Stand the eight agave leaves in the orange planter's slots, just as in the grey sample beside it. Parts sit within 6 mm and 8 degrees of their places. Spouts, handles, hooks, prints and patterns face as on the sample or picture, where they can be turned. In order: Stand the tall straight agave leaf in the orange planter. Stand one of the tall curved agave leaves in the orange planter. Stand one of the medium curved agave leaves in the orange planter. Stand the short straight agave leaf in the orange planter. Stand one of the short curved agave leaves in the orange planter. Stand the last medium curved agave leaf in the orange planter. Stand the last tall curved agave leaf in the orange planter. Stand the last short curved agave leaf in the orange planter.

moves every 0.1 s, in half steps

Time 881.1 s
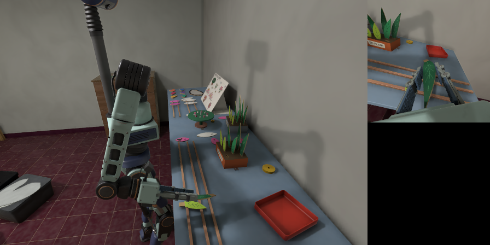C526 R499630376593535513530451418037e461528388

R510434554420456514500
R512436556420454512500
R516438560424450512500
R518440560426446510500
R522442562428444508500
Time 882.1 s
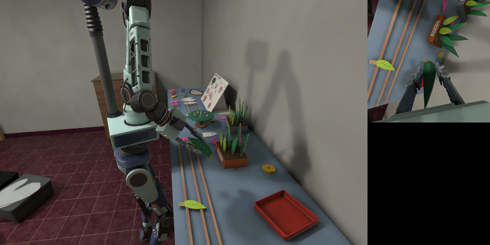C526 R511599410563575520543445572037e460477444

R536460566442430506500
R538462568444426506500
R540466568448424506500
R542470566450424506500
R544474568452422506500
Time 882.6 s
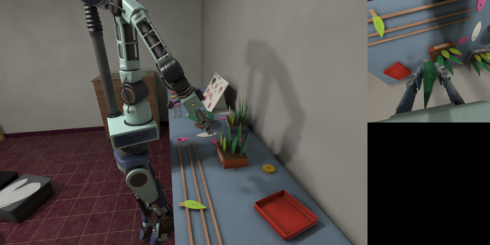C526 R522590428544588516478494597037e443471463

R546476568456420506500
R548482568458418508500
R550486570460414508500
R550490570462414510500
R550494568464414512500
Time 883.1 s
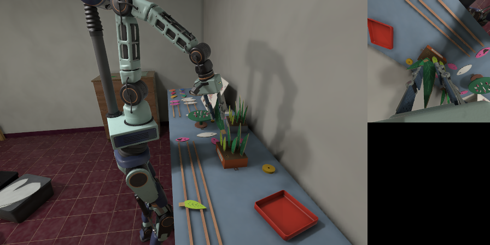C526 R535586447526596508414519548037e445471466

R552498566466414514500
R556504566468412514500
R556510566472410516500
R554516564474410520500
R554524560476412522500
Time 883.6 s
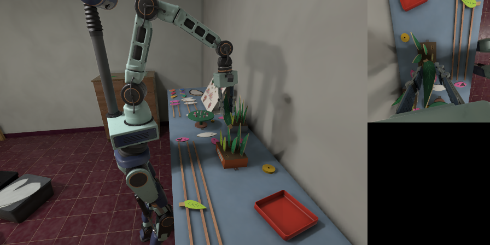C526 R550588465507600494408504461037e466475468

R554532558478412524500
R552540554480410526500
R548548550482412530500
R542558544484414532500
R538566534488416532500
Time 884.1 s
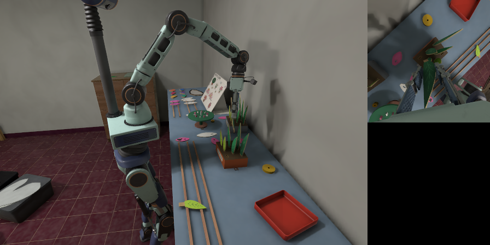C526 R564601479490596475472474408037e493489475

R528574526492428530500
R518576518496446522500
R510560510498468512500
R504538504500486504500
R502516502
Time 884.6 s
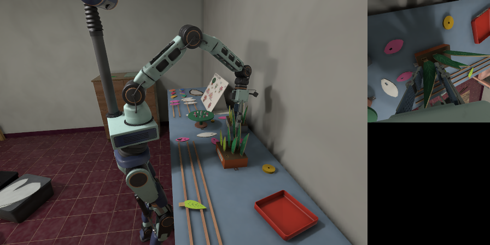C526 R567617482486594468510469405037e507503479

R500504500
hold
hold
R500508500500502502500
R500516500498504502500
R502516500
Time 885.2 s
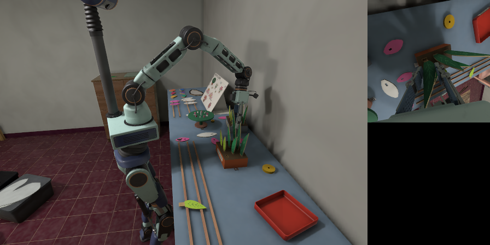C526 R567619482485594468509469405037e509505479

R500514500
R500514498
R500516498
R500520498
R500522498498502500500
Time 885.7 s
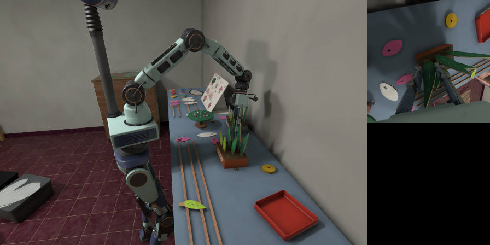C526 R567623482485593468509469405037e510507479

R500518498
R500514498
R500508498
hold
hold
R500500500
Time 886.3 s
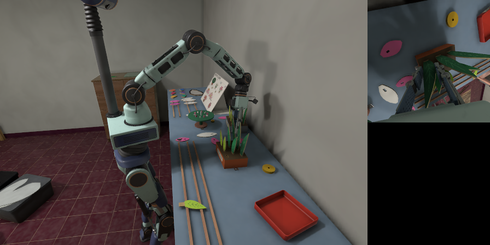C526 R567626482484593467508468405037e511509480

hold
hold
hold
R500500500500500500515
hold
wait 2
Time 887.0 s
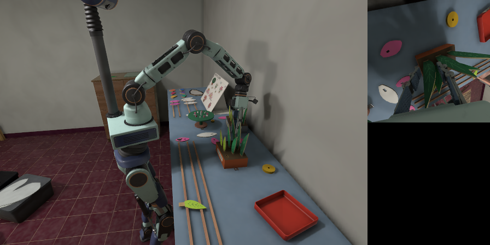C526 R567626482484593468508468405053e511509480

hold
hold
R502494502
R504482506
R506464512
R508450516
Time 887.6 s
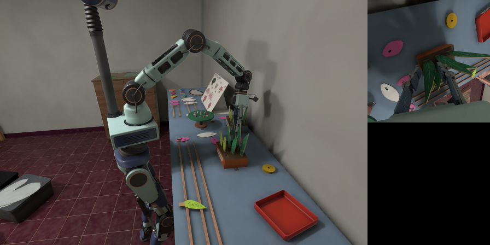C526 R568622483484593467508468405053e510508480

R508444520
R510440522
R508434522
R506432518498504498500
R494434500496518494500
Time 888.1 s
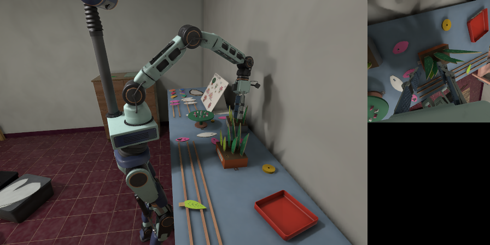C526 R571604489485593467506468406053e506503482

R478438476494534488500
R458456448494554484500
R442476428496570484500
R438496416498578488500
R436510410498580494500
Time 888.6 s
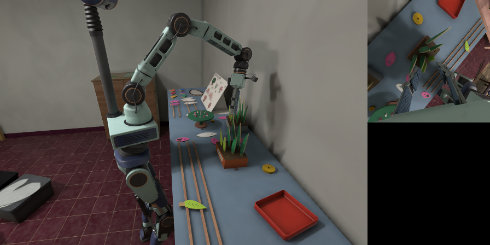C526 R559595474480594472453466419053e495491475

R438520410498580498500
R438524408496582500500
R438528410492580504500
R440532412488580506500
R442538412486580510500
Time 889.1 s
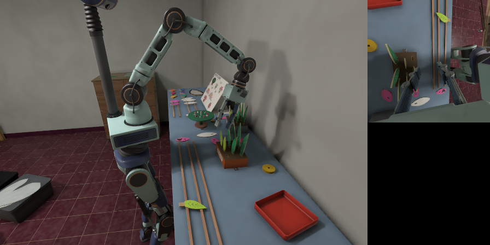C526 R541601449464593488410463477053e492489466

R444540412484580512500
R444544412480578516500
R446544414478574518500e542542470
R446548414474574520500e548552468
R448550414472572524500e552560462
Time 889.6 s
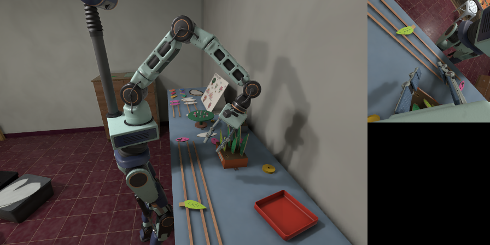C526 R526614425447585504427453550053e503499456

R448552414468570526500e554572458
R450556416466568528500e552584456
R452558418464566532500
R454562416460564534500
R458566420456560536500
